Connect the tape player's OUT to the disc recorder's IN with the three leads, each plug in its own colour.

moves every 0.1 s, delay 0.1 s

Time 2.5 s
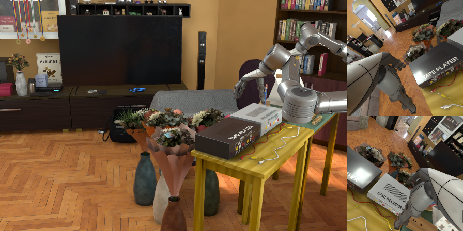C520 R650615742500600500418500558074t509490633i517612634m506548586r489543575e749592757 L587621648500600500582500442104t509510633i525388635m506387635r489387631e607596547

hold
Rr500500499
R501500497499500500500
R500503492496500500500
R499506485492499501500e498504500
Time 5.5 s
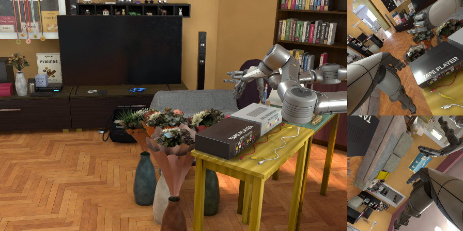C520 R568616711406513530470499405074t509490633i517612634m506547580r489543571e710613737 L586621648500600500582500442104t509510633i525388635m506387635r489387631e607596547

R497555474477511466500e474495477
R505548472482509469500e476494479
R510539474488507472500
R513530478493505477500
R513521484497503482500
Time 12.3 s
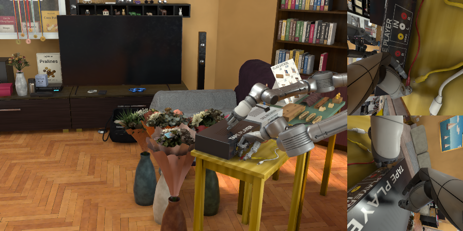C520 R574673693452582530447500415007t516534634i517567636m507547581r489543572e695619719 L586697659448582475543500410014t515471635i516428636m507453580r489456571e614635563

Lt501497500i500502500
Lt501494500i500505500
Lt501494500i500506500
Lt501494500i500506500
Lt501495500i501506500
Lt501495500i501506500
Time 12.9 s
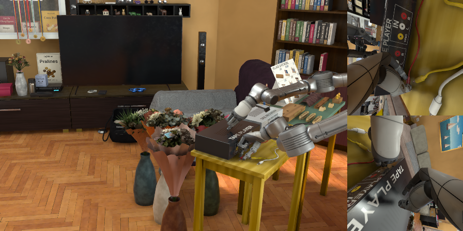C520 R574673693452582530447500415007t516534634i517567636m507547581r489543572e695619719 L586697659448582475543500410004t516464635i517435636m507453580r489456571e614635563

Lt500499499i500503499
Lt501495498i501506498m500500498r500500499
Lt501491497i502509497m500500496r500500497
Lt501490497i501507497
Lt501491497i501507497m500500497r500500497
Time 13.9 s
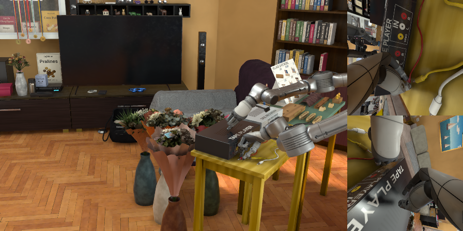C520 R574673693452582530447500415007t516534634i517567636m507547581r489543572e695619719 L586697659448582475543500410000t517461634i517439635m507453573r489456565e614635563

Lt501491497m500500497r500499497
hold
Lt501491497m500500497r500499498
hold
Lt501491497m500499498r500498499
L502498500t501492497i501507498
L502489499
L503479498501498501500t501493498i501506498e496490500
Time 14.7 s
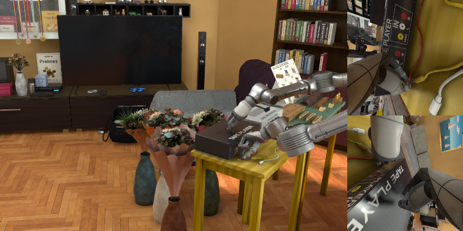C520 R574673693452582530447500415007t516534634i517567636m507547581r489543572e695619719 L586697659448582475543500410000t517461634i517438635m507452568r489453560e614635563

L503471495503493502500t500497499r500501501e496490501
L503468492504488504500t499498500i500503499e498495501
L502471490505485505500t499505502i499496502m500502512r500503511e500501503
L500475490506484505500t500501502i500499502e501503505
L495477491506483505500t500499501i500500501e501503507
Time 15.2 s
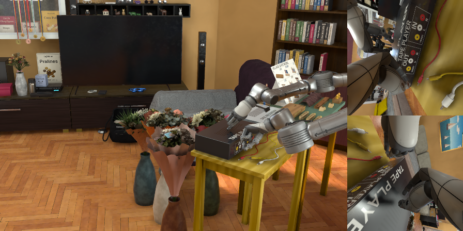C520 R574673693452582530447500415007t516534634i517567636m507547581r489543572e695619719 L587682655448581472558509419000t517458634i518441635m507453574r489456566e613632562

L489476494505483506500t500496500i500504500e500501511
L478478499505485505500t500499500i500503500e499499514
L478484503503490504500t500495498i501506498m500500499r500500499e498496512
L490493502501496502500t501492497i502508497m500500496r500500497
Lt501492497i501507497
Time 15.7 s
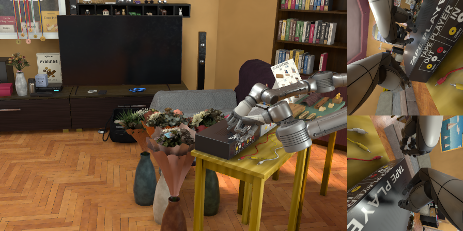C520 R574673693452582530447500415007t516534634i517567636m507547581r489543572e695619719 L579673653450580467575520437000t517457634i518443636m507453580r489456571e613632566

Lt500496499i500504499m500500496r500500497
L504496498500500500500t500498499i500502499m500500499
L510491493t500504500i500496500m500500501r500500501
L515490492499502499500t498510500i499489500m500500504r500500503
L517495497497508497500t498512500i498488500m500500504r500500504
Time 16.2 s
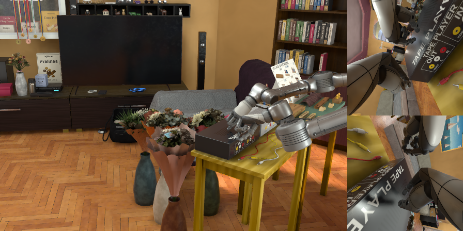C520 R574673693452582530447500415007t516534634i517567636m507547581r489543572e695619719 L580671652450580467575521437000t517457634i518443635m507453576r489456568e613631565

L514504503494512496500
L509515510493514495500
L505524514493515494500
L504531516494515494500e500501505
L504531514495512495500
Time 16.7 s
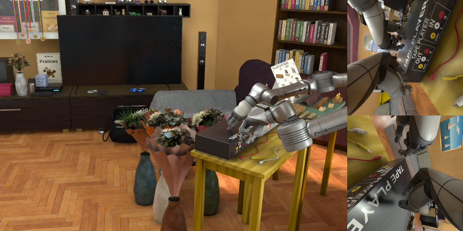C520 R574673693452582530447500415007t516534634i517567636m507547581r489543572e695619719 L585676655449581469561508421010t515468634i516431635m507453580r489456572e612630563

L503525510497509496500
L502516506498506497500
L502506502
hold
hold
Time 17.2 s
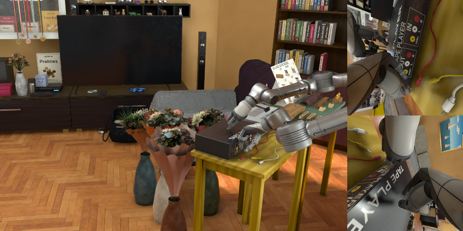C520 R574673693452582530447500415007t516534634i517567636m507547581r489543572e695619719 L586687660450582471549500413010t515469634i516431635m507453580r489456572e613632565

hold
L501507500
L501514500
L501518500
L501517500
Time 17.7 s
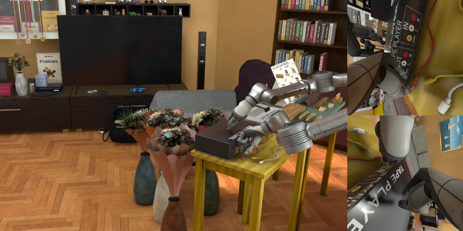C520 R574673693452582530447500415007t516534634i517567636m507547581r489543572e695619719 L586692660450582472549500413010t515469634i516431635m507453580r489456572e613633565

L501513500
L501509500
L502505500
Le499498503
hold
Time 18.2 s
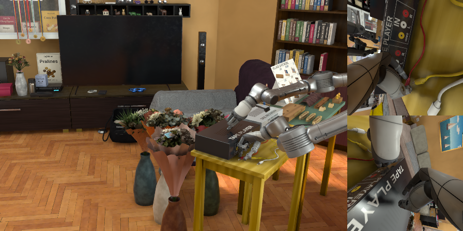C520 R574673693452582530447500415007t516534634i517567636m507547581r489543572e695619719 L586697660450582472549500413010t515469634i516431635m507453580r489456572e615637565

Lt500499500i500501500
Lt501496500i501504500
hold
L501499500i500505500
Lt500497501i500505500
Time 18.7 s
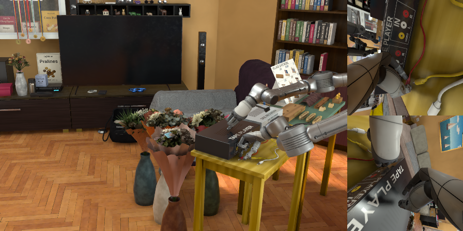C520 R574673693452582530447500415007t516534634i517567636m507547581r489543572e695619719 L586697660450582472549500413006t516465634i517433635m507453580r489456572e615636565

Li500505500
Lt501497501i501506500
Lt501495500i501506500
Lt501496500i501504500
Lt501495498i501506498r500500499
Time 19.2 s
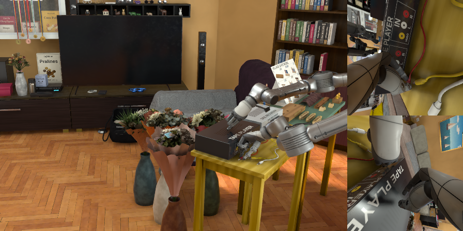C520 R574673693452582530447500415007t516534634i517567636m507547581r489543572e695619719 L586697660450582472549500413001t516462635i517438637m507453580r489456572e615636566

Lt501491497i502510496m500500497r500500497
Lt501489496i502512495
Lt501488497i502512496m500500496r500500497
Lt501488496m500500497r500500497
Lt501488497m500500497r500500497
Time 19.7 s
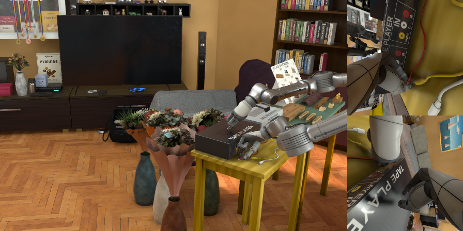C520 R574673693452582530447500415007t516534634i517567636m507547581r489543572e695619719 L586697660450582472549500413000t517461635i517439636m507453576r489456568e615636566

Lt501489496m500500497r500500497
hold
Lt501489496m500500497r500499497
hold
Lt501489497m500500497r500499497
hold
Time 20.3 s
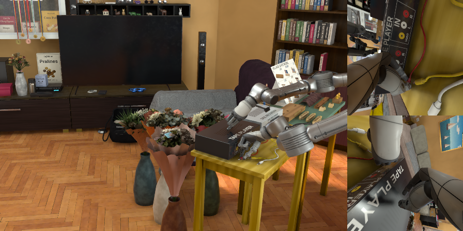C520 R574673693452582530447500415007t516534634i517567636m507547581r489543572e695619719 L586697660450582472549500413000t517461634i517439636m507453571r489455563e615636566

L501498500t501489497m500499497r500499498
L502490499500499501500t501490497i502510497
L503480498501498501500t501492498i501508498r500499499
L503471495503494502500t501494499i501505499m500500501r500500501
L502467491504490504500m500500503r500501502
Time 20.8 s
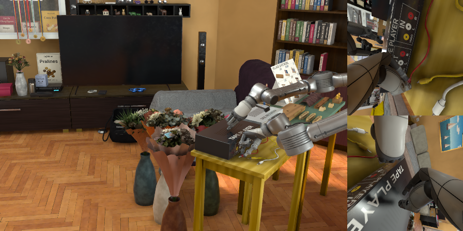C520 R574673693452582530447500415007t516534634i517567636m507547581r489543572e695619719 L586692659450582472551502414000t516462635i517439636m507452568r489454561e614635565

L501469489505487505500t501494498m500500504r500501503
L499473489506485506500r500501503e500499503
L493475491506485506500t501493498i500507498e499498506
L486475494505485506500i501507497e499498508
L476478499505487505500t501492498i501508497m500500499r500500499e498496512
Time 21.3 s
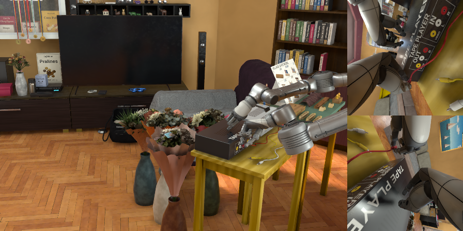C520 R574673693452582530447500415007t516534634i517567636m507547581r489543572e695619719 L584677653450581468570516430000t516462635i517439636m507452572r489455564e614634564

L469482505504490505500t501491497r500499498e497493514
L473494507502493503500t501492498i501506498m500500498
L482505507501496502500t501491498i501507498
L491509504
L498508502t501491497
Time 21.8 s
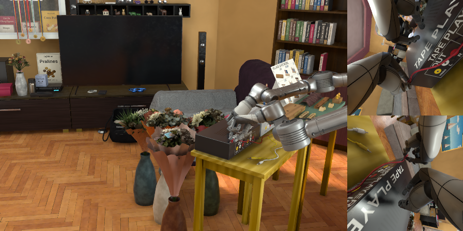C520 R574673693452582530447500415007t516534634i517567636m507547581r489543572e695619719 L571674656451580465578523442000t517461635i518439636m507452570r489454563e613632569

L501508500t501493498i501507498
L502510500t501492497i501508497
hold
Lt501494498i502511496
L501506498r500500499
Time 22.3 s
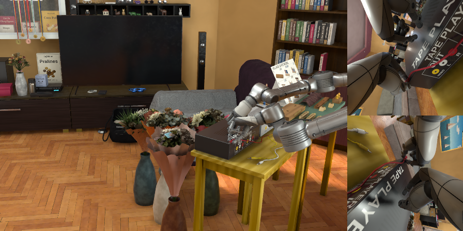C520 R574673693451582530447500415007t516534634i517567636m507547581r489543572e695619719 L571676656450579466578524442000t517460634i517436636m507452570r489454562e614634570

hold
Lt501491497i503516495
Lt502481493i505526490m500500501r500500501
L501505499t503470487i507536482m499500500
L503500498499502499500t504468485i508538480m500500499r500499500
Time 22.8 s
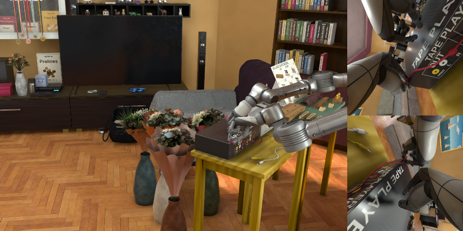C520 R574673693451582530447500415007t516534634i517567636m507547581r489543572e695619719 L571676656449579466578525442000t517459634i517437636m507452571r489454562e614634570

L507494496499504499500t504468485m500500498r500499498
L514491491500510499500t504468485
L520491488500516499500t503470487i507534483m500499498e496489468
L523496491500519500500t503475489i506529486e498491469
L522501498500519500500t503471487i506531484e500494475
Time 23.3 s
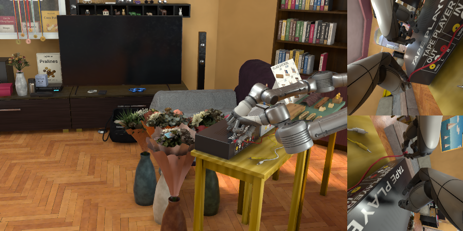C520 R574673693451582530447500415007t516534634i517567636m507547581r489543572e695619719 L576673653445580475567524429000t517460634i517439636m507451568r489453561e613631561

L522505502500520500500t504468485i507534482e501495478
L522505503500520500500t504466484i507536481e501494479
L522504503500520500500t504466484i507536480
L522505502500519499500t504467484
L521506503500519499500t504467484
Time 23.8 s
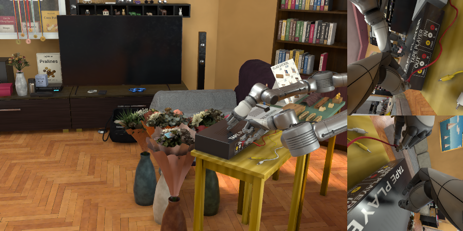C520 R574673693452582530447500415007t516534634i517567636m507547581r489543572e695619719 L587675655439579496537524410000t517460634i518439636m507451568r489453560e613628549

L519506504500520500500t504467484
L517505505501520500500t504467484
L514506506501520500500t504467484
L512507507500520499500t504467484e499491492
L510506509500520499500t504467484e498491496
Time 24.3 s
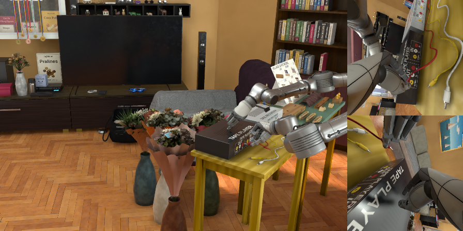C520 R574673693452582530447500415007t516534634i517567636m507547581r489543572e695619719 L596679658441579517504524403000t517460634i518439636m507451568r489453560e614626540

L508506509500520500500t504467484e499495498
L508507509501520500500t504467484e499496500
L508507510501520499500t504467484e498496503
L507506510500520500500t504467484
L507506510500520500500t504467484
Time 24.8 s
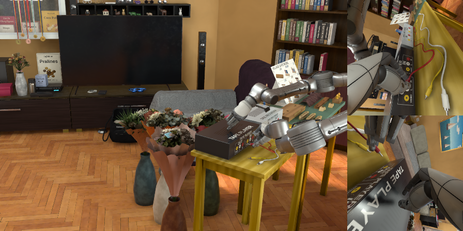C520 R574673693452582530447500415007t516534634i517567636m507547581r489543572e695619719 L600683664451579537469524408000t517460634i518439636m507451568r489453560e613622539

L506507510500519499500t504467484
L501508512500517499500t504467484
L495509513500515500500t504467484
L491508512500510500500t504467484
L490506509500505500500t504467484
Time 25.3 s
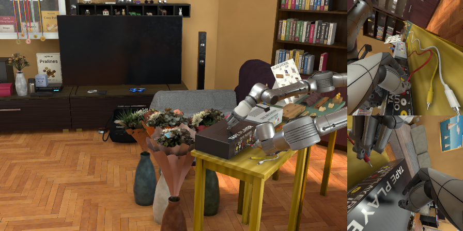C520 R574673693452582530447500415007t516534634i517567636m507547581r489543572e695619719 L600688671465579550442524422000t517460634i518439636m507451568r489453560e611621546

L495503505500502500500t503470486i506533482
L499500502t502478491i504526488m500500499r500500499
Lt501485495i503519492
Lt501485495
Lt502484495
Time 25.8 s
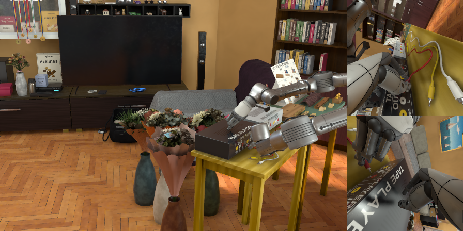C520 R574673693452582530447500415007t516534634i517567636m507547581r489543572e695619719 L598689672467579551440524424000t517461634i518439636m507451567r489453560e611622550

Lt502483494i503518493
R502500500 Lt502482494i503517493m500500501
R502504500 L499498503500499500500
R503509499 L496498506499498499500
R503512499 L495498507
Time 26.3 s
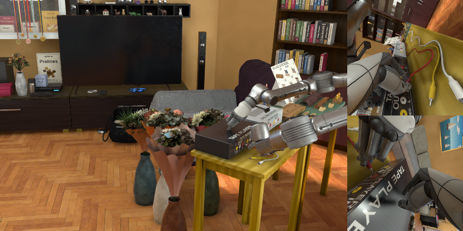C520 R574674693451582530447500415007t516534634i517567636m507547581r489543572e695619718 L597689673467579551441524423000t516462635i517439636m507451568r489453560e611622550

R503513500 L495499506500499500500
R503513500
L497500502t502481493i503519492r500500501
Ri500502500 Lt503477491i504522490
R503513500 Lt504474490i505525489
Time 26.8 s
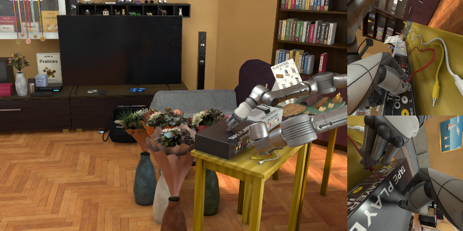C520 R574675693450581531447500415007t516533634i517566635m507547581r489543572e695621718 L596689675467580550442525422000t516462635i517440636m507451568r489453560e610622553

Rt500501500 Lt504469486i506530485
L501499500t505466484i506533482
L503499498500501501500t505465483i507534481
Rt500502500 L503500498502503502500t505465483
L501500499503505503500t504472488i506528486m500500499r500500499
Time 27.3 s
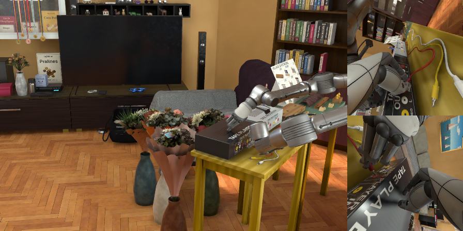C520 R574675693450581531447500415007t516533634i517566635m507547581r489543572e695621718 L597689674466579551441524423000t517461634i517440636m507451568r489453560e610621552

Ri499502501 L498500502502504503500t503480493i504520492
Rt500502499 L495500505t502484494i503517493
Ri499503501 Lt502483494
Lt502484495i498518493
Lt503479493i502521492m500500501
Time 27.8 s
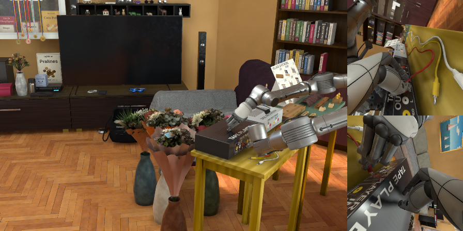C520 R574675693450581531447500415007t516533634i517566635m507547581r489543572e695621718 L596689675466577554437524426000t516462634i518440636m507451567r489453560e611624552

Rt501503500 Lt504475490i504523490
Lt505471488i505526488
Ri500504501 L500499500500499500500t505467486i505529486
L502499498499498500500t506464483i507531483r500500501
L503500498498495498500t506463483i507533482
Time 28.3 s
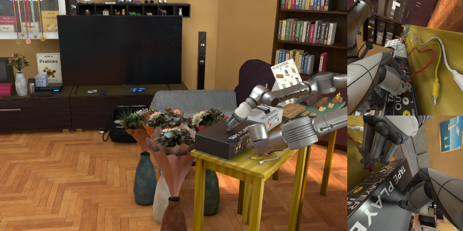C520 R574675693450581531447500415007t516534634i517567635m507547581r489543572e695621718 L596689675466577554437524426000t516462635i517440636m507451568r489453560e611624552

L502500500496492495500t505468485i506530484
L500499501495490493500t504476491i504522490m500500499r500500499
L499499502495489493500t503481493i503518493
L498499503497492495500t503483494i502517493
Ri499504502 L495499505
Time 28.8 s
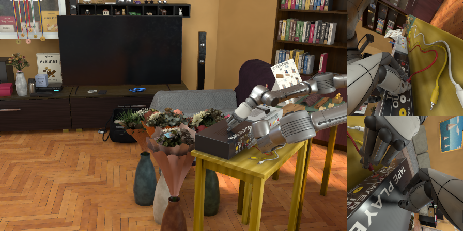C520 R574675693450581531447500415007t516534634i517567635m507547581r489543572e695621718 L596689675466584542453524415000t517461634i517439636m507451567r489453559e609618554

L495500504r500500501
Lt504481493i504519492m500500501
Lt504478492i504523490
Lt504475490i505526488
Lt505472488i503530485
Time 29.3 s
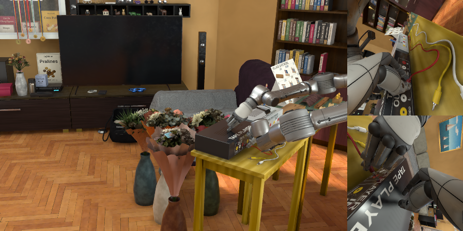C520 R574675693450581530447499415006t516534634i516566636m507547581r489543572e695621718 L595689675466584542454524415000t517461634i521439636m507451568r489453560e609618555

Ri499505500 Lt505475490i502526487
Lt505472488i505529486
Ri499506500 L498500501t506468486i506532484
L496500502t506465483i507534481
Ri500504501 L493500504t506465483
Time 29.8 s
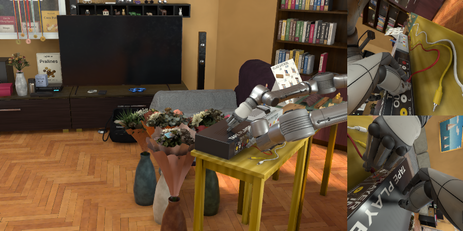C520 R574675693450581531447500415006t516535634i516568635m507547581r489543572e695621718 L595689676467584542453524415000t517461634i517440636m507451568r489453560e609618555

Rt500501500 L491501505t506465483
L491500505t506465484
L491500504
Rt500500501 Lt504465483
Rt500500501 Lt504465483
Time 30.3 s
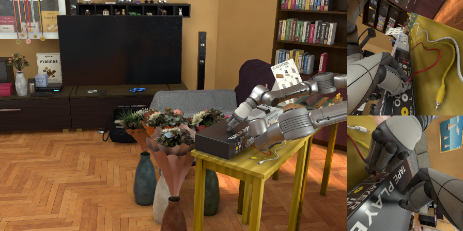C520 R574675693450581531447500415006t516535634i516567635m507547581r489543572e695621718 L594689677467585542453524415000t517461634i518440635m507451568r489453560e609617557

Rt500500501 Lt504465483
Rt500500499 Lt504465483
R502510500t500500499 L498499502t505463481i507535480
R502504500 L500499501t505464483i507534481
R502498501 L501499500t502482494i503517493
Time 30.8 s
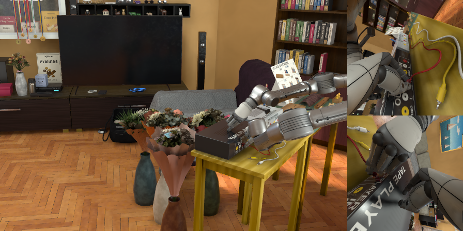C520 R574675693450581531447500415007t516534634i516568635m507547581r489543572e695621718 L593689677467584542453524415000t517461634i518441635m507451568r489453560e608617557

R501494501 Lt500499500i500499500
R501492501t500499500i500502500 Lt500501500
Ri500498499
Ri500497499 L502492498t500500499i500500499
R502499500 L504484494499499500500t500501499i500499499
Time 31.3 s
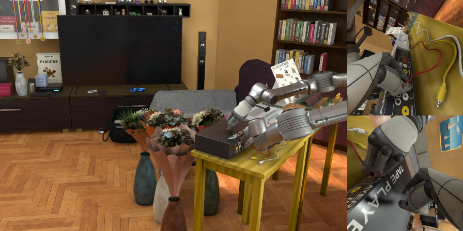C520 R574673693451582530447500415008t516534634i517569636m507547581r489543572e695619719 L593689677467584542454524415003t516464635i518438636m507451568r489453560e608617556

L506480489498495500500t499504500i499495500m500500501r500501501
L508482487498489501500t500501500i499497500m500502504r500502505
L509487487497485501500t500503500i499495500m500504506r500501506
L508492490496483501500t499503500i499495500m499501506r500501506
L508496491496483501500m499500503r500501506
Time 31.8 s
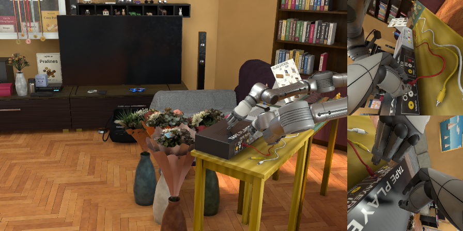C520 R574673693452582530447500415007t516534634i517568635m507547581r489543572e695619719 L596680671459585532469520407005t516466634i517434635m507454573r489455565e607609551

L508497490496482501500m500500502
L507496490496482502500m500500502r500501503
L508496490496482502500m500500502e497493512
L508498491496483501500m500500502r500500501e497495514
L508499491495483501500m500500502e498501515
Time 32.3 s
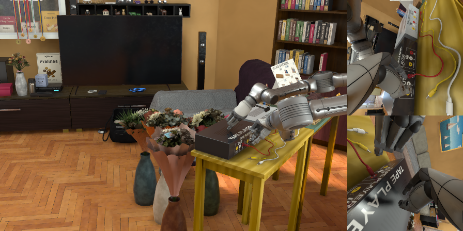C520 R574673693452582530447500415007t516534634i517568635m507547581r489543572e695619719 L599679664450586512501514401010t515469634i517430635m507453576r489457571e607606553

L508501490495482501500m500500502e499506516
L508502490496482501500m500500502e499506517
L508505489496482501500m500500502
L507507489495482502500m500499502
L508509489495482502500
